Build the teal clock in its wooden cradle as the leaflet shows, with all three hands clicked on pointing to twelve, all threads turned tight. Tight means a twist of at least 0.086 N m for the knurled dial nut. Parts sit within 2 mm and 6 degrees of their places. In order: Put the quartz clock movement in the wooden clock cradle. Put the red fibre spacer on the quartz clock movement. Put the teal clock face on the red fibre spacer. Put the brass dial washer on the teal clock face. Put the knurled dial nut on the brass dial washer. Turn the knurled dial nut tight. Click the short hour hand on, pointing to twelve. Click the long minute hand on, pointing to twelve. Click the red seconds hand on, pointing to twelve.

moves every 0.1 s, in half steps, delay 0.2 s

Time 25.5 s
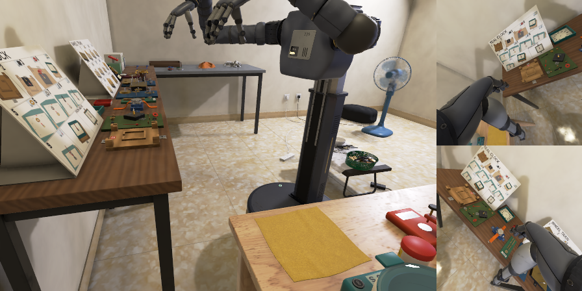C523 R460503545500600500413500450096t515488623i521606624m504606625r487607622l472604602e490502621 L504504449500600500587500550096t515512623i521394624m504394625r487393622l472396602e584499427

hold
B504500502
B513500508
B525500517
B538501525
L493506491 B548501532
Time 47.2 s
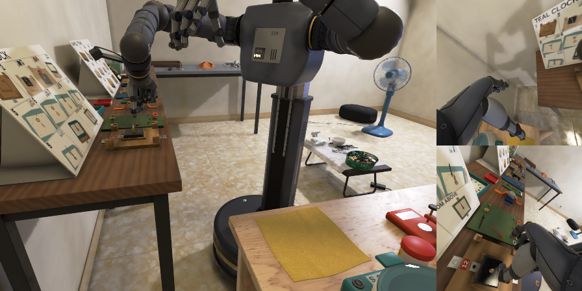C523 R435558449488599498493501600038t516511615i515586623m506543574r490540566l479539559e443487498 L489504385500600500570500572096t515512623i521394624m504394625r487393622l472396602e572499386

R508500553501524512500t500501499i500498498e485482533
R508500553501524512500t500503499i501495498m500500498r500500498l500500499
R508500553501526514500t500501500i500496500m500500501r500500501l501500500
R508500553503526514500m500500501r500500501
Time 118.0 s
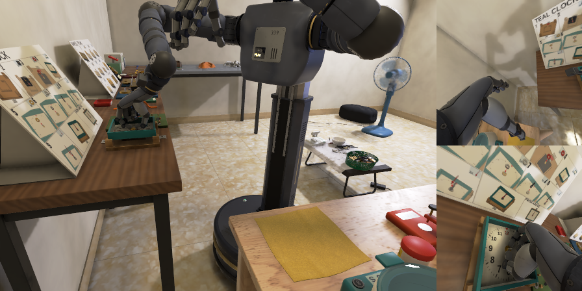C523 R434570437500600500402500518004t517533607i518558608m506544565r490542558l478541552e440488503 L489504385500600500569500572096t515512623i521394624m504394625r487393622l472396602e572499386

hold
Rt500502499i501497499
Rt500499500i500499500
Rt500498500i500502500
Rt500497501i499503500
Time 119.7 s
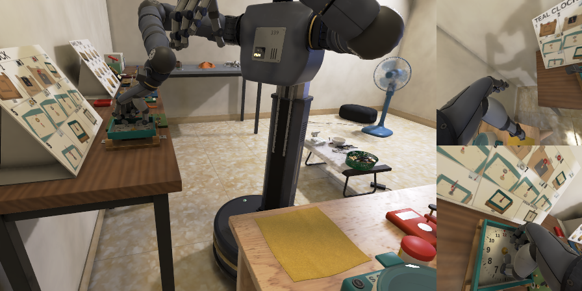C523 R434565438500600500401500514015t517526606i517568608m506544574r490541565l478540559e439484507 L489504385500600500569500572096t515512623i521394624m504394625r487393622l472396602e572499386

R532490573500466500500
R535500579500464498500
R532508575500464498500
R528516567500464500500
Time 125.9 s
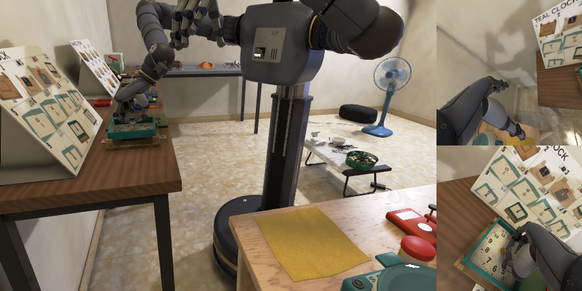C523 R434566437500600500406500466004t517533607i518559608m507545563r490542556l478542551e434485516 L489504385500600500569500572096t515512623i521394624m504394625r487393622l472396602e572499386

R500514500
R502512500
hold
R500504502
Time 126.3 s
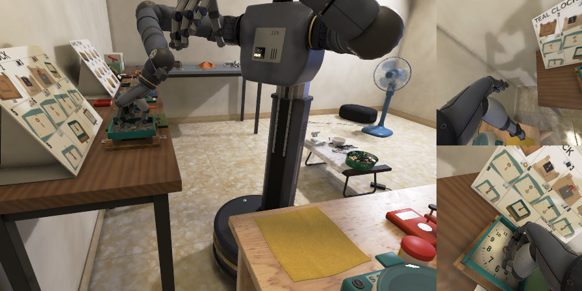C523 R434568437500600500406500466004t517533606i518559608m507545563r490542556l478542551e434487516 L489504385500600500569500572096t515512623i521394624m504394625r487393622l472396602e572499386

hold
R498500500500502500500
R500500500
hold
Ri501494497m500500501
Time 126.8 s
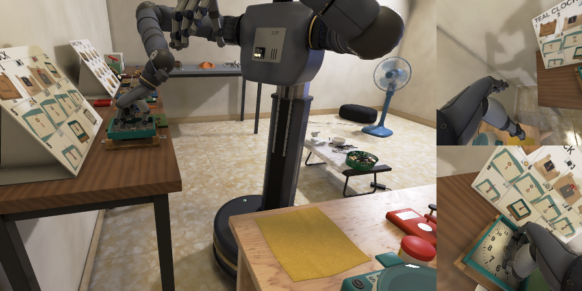C523 R434569437500600500406500466004t517533606i518559609m507545563r490542556l478542551e434487516 L489504385500600500569500572096t515512623i521394624m504394625r487393622l472396602e572499386

Rt500501499i500501499m500500502r500500502l500500501
Rt500498500i500505500r500499502l500499502
R500500500t498498500i503504500m500500502r500499503
Rt494498500i507502500m500500502l501499502
Rt490501500i509498500m500500502r500500502
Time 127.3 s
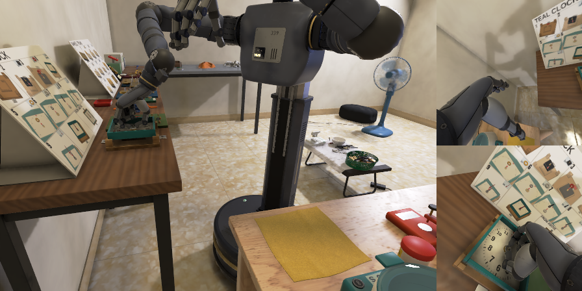C523 R434569437500600500406500466006t517532606i518562608m507545564r490542558l478541553e434487516 L489504385500600500569500572096t515512623i521394624m504394625r487393622l472396602e572499386

Rt491502500i508496500m500500502
Rt495504500i503495500r500500501l500500501
Rt501506499i498493499m500500502r500500501
Rt506509498i495491497r500500501l500500501
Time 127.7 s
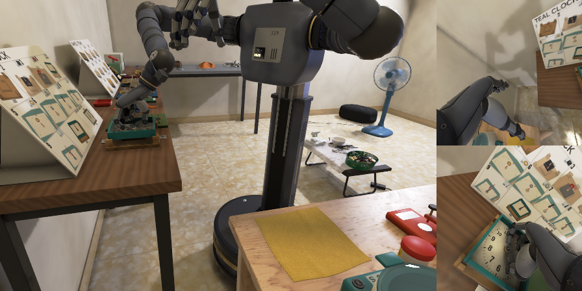C523 R434569437500600500406500466006t508532606i528561608m507545567r490541560l478541554e434487516 L489504385500600500569500572096t515512623i521394624m504394625r487393622l472396602e572499386

Rt507507498i495493497
Rr500500501
Rt507505498
Rt507506497i496494496
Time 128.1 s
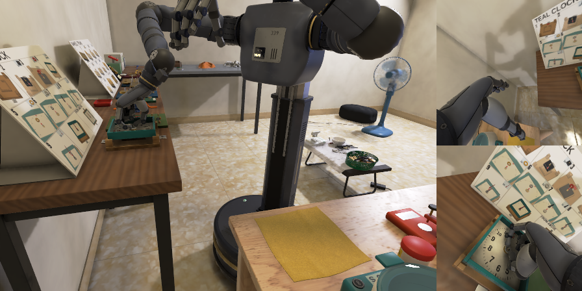C523 R434569437500600500406500466000t508536607i527557609m507545569r490541561l478541555e434487516 L489504385500600500569500572096t515512623i521394624m504394625r487393622l472396602e572499386

Rt508506497
Rt508506496i496494496l500500501
Ri497493496
Rt506508496i497493496m500500501
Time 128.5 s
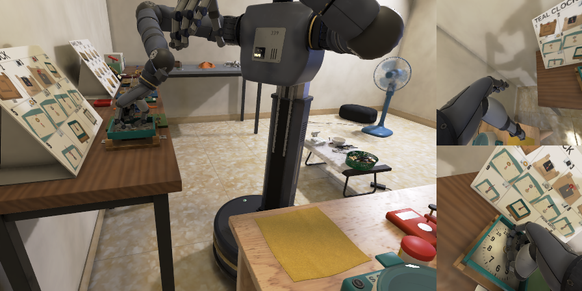C523 R434569437500600500406500466003t512534608i523559609m507545569r490541562l478541555e434487516 L489504385500600500569500572096t515512623i521394624m504394625r487393622l472396602e572499386

Rt505508496
Rt503500499i499500499
Rt502499499i500503500
Rt502498499i500505500
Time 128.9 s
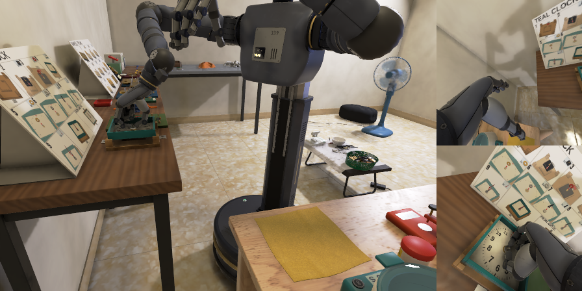C523 R434569437500600500406500466004t517533607i518559609m507545569r490541562l478541556e434487516 L489504385500600500569500572096t515512623i521394624m504394625r487393622l472396602e572499386

Rt500498500
Rt495499500i504502500
Rt490500500i508498500
Rt489502500i510496500
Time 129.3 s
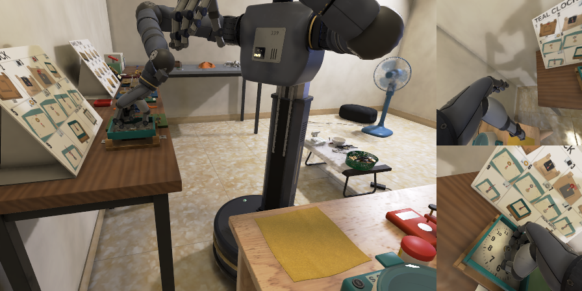C523 R434569437500600500406500466008t519531606i518563609m507545569r490541562l478541556e434487516 L489504385500600500569500572096t515512623i521394624m504394625r487393622l472396602e572499386

Rt492503500i506495499
Rt499505500i501494499
Rt504508499i496492498
Rt507509498i495491497
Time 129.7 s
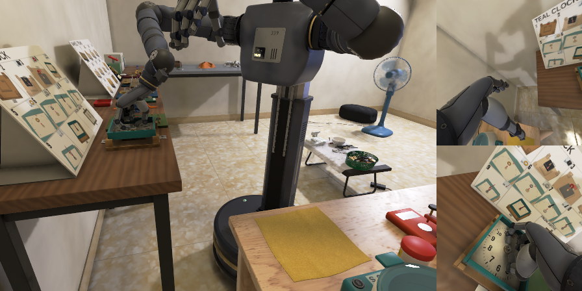C523 R434569437500600500406500466004t506533606i529559608m507545569r490541562l478541556e434487516 L489504385500600500569500572096t515512623i521394624m504394625r487393622l472396602e572499386

Rt506506498i496494497
Rt507505497
Rt507505497i495494496
Rt507506497
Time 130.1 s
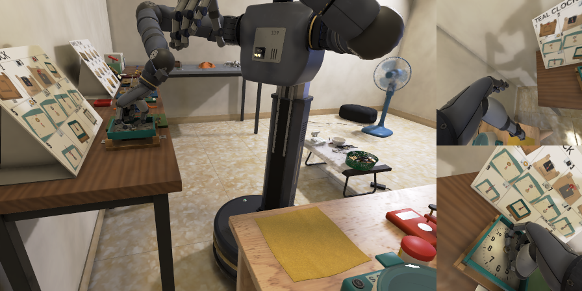C523 R434569437500600500406500466000t509536607i526557609m507545569r490541562l478541556e434487516 L489504385500600500569500572096t515512623i521394624m504394625r487393622l472396602e572499386

Rt508507496i496494496
Ri496493496
Rt507508496
Ri498493496
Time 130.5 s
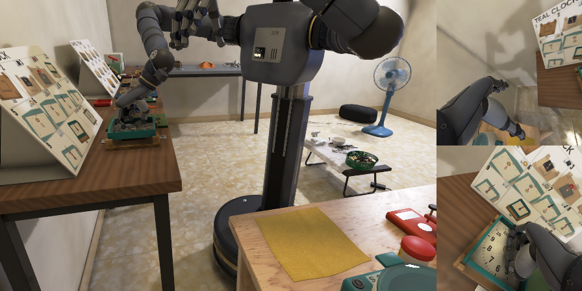C523 R434569437500600500406500466003t513534608i523558609m507545569r490541562l478541556e434487516 L489504385500600500569500572096t515512623i521394624m504394625r487393622l472396602e572499386

hold
Rt502500499i500502500
Rt502498499i500505500r500500501
hold
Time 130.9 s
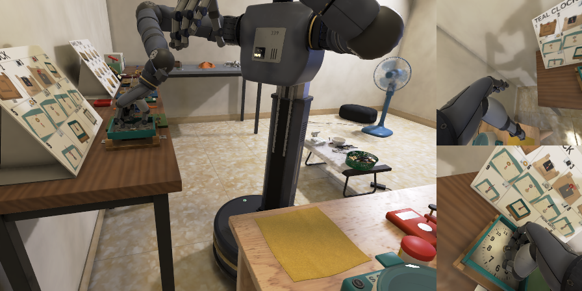C523 R434569437500600500406500466004t517533608i518559609m507545569r490541562l478541556e434487516 L489504385500600500569500572096t515512623i521394624m504394625r487393622l472396602e572499386

Rt497498500i502503500
Rt492500500i507500500
Rt489501500i510497499
Rt490502500i508496500
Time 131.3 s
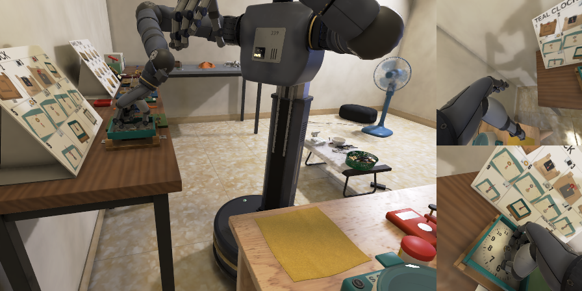C523 R434569437500600500406500466008t518531607i519563609m507545569r490541563l478541556e434487516 L489504385500600500569500572096t515512623i521394624m504394625r487393622l472396602e572499386

R500500500t496504500i503494499
Rt502507499i497493498
Rt506509498i494491497
Rt507506498
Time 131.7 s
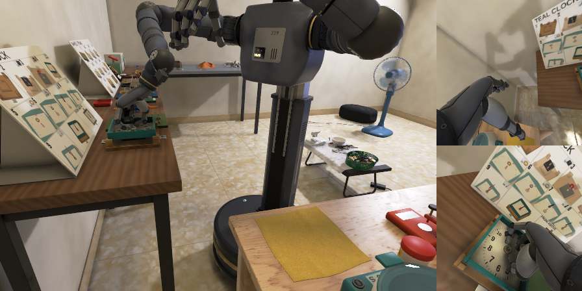C523 R434569437500600500406500466002t507534607i528558608m507545569r490541563l478541556e434487516 L489504385500600500569500572096t515512623i521394624m504394625r487393622l472396602e572499386

hold
Rt507506497i497494496
Rt507506496i497494496
Rt507506496i496494496
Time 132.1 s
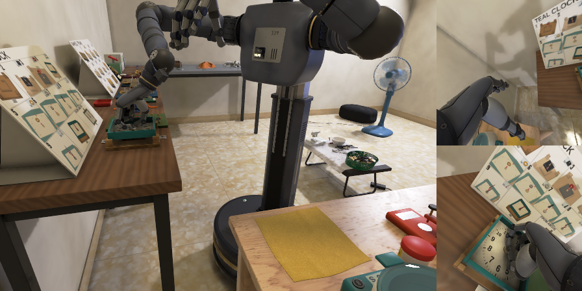C523 R434569437500600500406500466001t509535607i525557609m507545569r490541563l478541556e434487516 L489504385500600500569500572096t515512623i521394624m504394625r487393622l472396602e572499386

Rt507507496
Rt507507496i496493496
Rt506508496i497493496
Rt506508495
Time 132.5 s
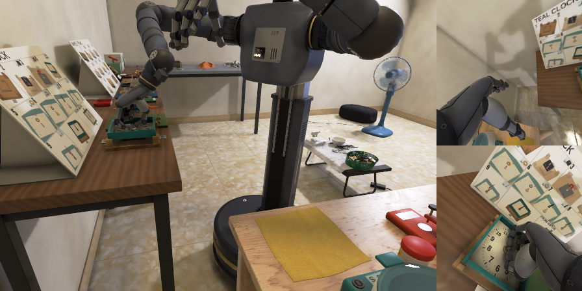C523 R434569437500600500406500467003t514534607i522559609m507545569r490541563l478541556e434487516 L489504385500600500569500572096t515512623i521394624m504394625r487393622l472396602e572499386

Rt503500499i499501500
Rt502499499i500504500
Rt501498499i499505500
Rt499498500i501504500
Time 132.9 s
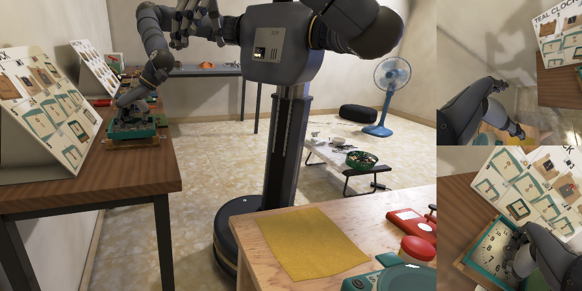C523 R434569437500600500406500466004t518533607i518559609m507545569r490541563l478541556e434487516 L489504385500600500569500572096t515512623i521394624m504394625r487393622l472396602e572499386

Rt494499500i505501500
Rt489501500i509498500
Rt489502500i510496500
Rt494503500i506495499
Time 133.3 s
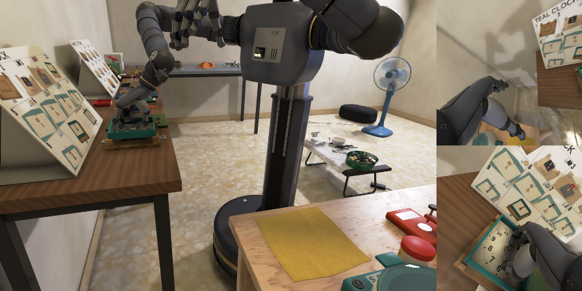C523 R434569437500600500406500466008t516531606i520564609m507545569r490541563l478541556e434487516 L489504385500600500569500572096t515512623i521394624m504394625r487393622l472396602e572499386

Rt500506499i499493498
Rt505509498i495491497
Rt506509498i494491497
Rt507506498i496494497
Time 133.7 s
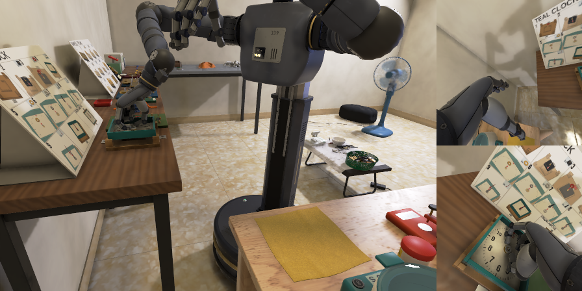C523 R434569437500600500406500466000t507536606i527557608m507545569r490541563l478541556e434487516 L489504385500600500569500572096t515512623i521394624m504394625r487393622l472396602e572499386

hold
Rt507505497i496494496
Rt507506497
Rt507506496i495494496
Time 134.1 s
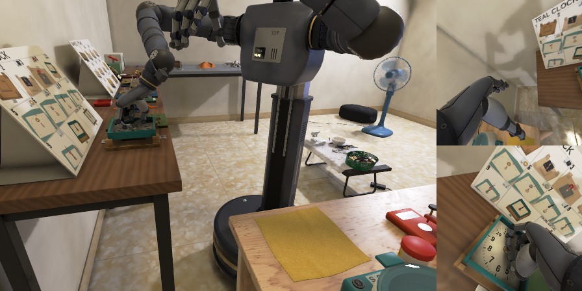C523 R434569437500600500406500466000t509536607i526557609m507545569r490541563l478541556e434487516 L489504385500600500569500572096t515512623i521394624m504394625r487393622l472396602e572499386

Rt507507496
Rt507507496i497493496
hold
Rt505508495
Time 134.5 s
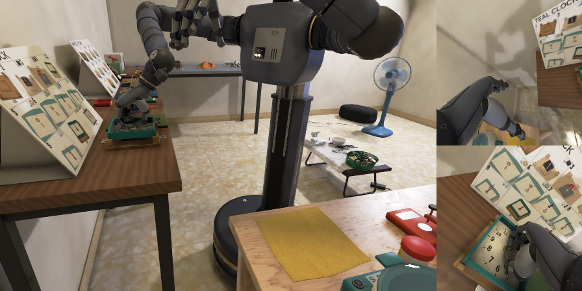C523 R434569437500600500406500466003t514533608i521559609m507545569r490541563l478541556e434487516 L489504385500600500569500572096t515512623i521394624m504394625r487393622l472396602e572499386

Rt502500499i499502500
Rt502498499i499505500
Rt500498499
Rt496498500i503503500
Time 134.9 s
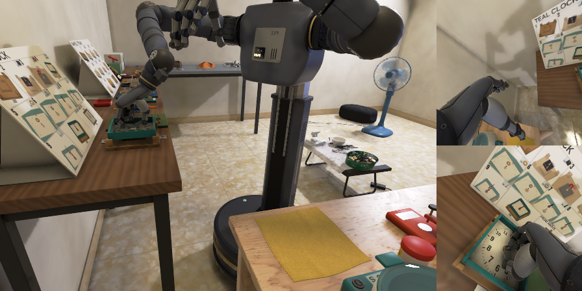C523 R434569437500600500406500467004t518533607i518559609m507545569r490541563l478541556e434487516 L489504385500600500569500572096t515512623i521394624m504394625r487393622l472396602e572499386

Rt491500500i508499500
Rt489502500i510497500
Rt491503500i507496499
Rt498505500i502494499
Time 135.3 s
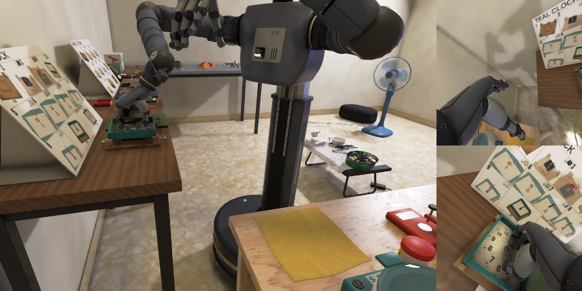C523 R434569437500600500406500466008t512531606i524563609m507545569r490541563l478541556e434487516 L489504385500600500569500572096t515512623i521394624m504394625r487393622l472396602e572499386

Rt503507499i497492498
Rt506509498i495491497
Rt507506498
Ri496494497
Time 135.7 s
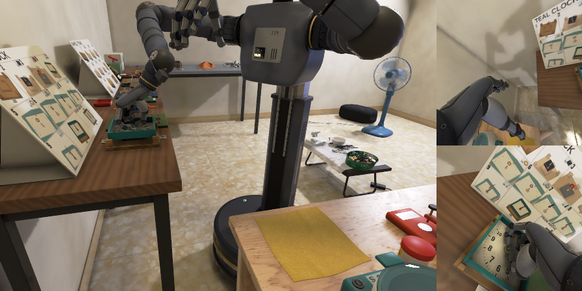C523 R434569437500600500406500466000t508536606i527556608m507545569r490541563l478541556e434487516 L489504385500600500569500572096t515512623i521394624m504394625r487393622l472396602e572499386

hold
Rt507506496i495494496
Rt507506496
Rt508507496i496494496
